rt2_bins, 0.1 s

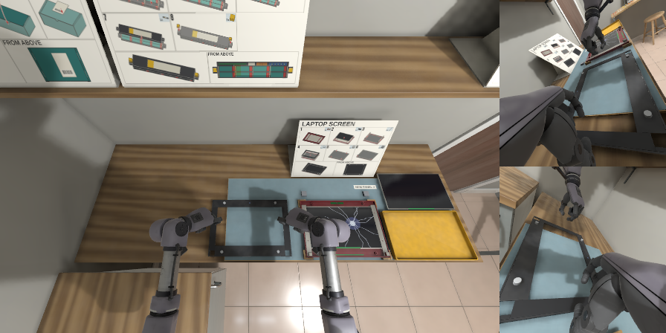R 354 -167 69, 1 9 -100, 54 84 8, 21, tips 16 21 109, 23 71 110, 5 44 74, -11 40 66, -27 38 59. L 353 167 69, 0 -9 -100, -54 84 -7, 21, tips 15 -21 109, 23 -71 110, 5 -44 74, -11 -40 66, -27 -37 60. Base. Head 0 64. Camera 222 0 917, 43 0 -90, 0 -100 0

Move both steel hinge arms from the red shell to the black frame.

0 115 129 127 128 127 141 229 129 136 126 127 121 125 128 128 127 128 128 127 128 128 127 114 127 127 129 127 115 228 129 121 126 128 136 125 128 128 127 128 128 127 128 128 126 128 128 128 128 128
